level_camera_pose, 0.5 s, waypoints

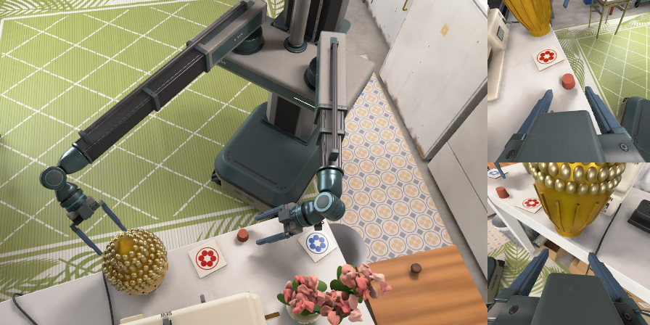R -368 1111 386, 57 64 -51, -66 -1 -75, 80. L 67 1118 422, -74 67 -2, -3 0 100, 65. Camera 1170, 1 86 51, 100 -2 0
R408778347557564449434499425080 L517780356426567498497500600065

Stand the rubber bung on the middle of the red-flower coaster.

L509785355435576498496500600065
